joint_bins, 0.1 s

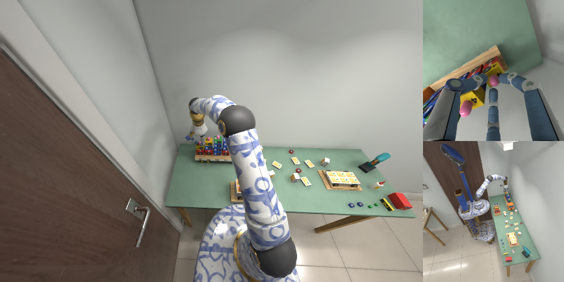R joints -23 45 7 75 -5 59 0, 562 257 170, 1 1 -100, 86 52 1, 25, tips 0 -20 147, 18 10 146, -18 10 147. Torso joints 578. Base. Camera 18 156 800, 66 4 -75, 6 -100 0

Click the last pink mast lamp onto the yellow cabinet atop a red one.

128 127 128 127 128 130 128 31 128 129 128 126 127 128 129 127 128 128 128 128 128
